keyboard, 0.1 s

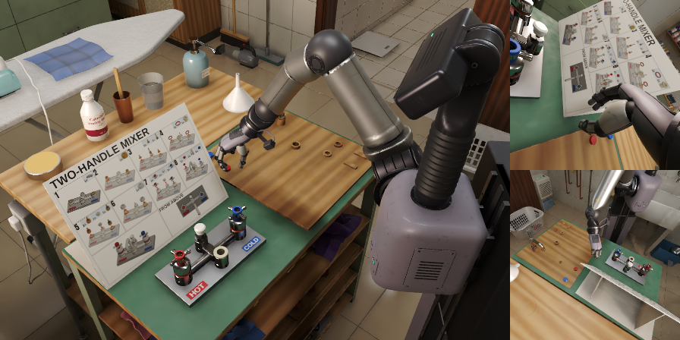R -68 872 987, 0 100 -1, -100 0 -4, 29, tips 13 18 105, 20 60 105, 5 60 105, -8 34 55. Base. Camera 1000, -1 67 74, 100 1 0

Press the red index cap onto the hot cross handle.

> a2 f6 w21
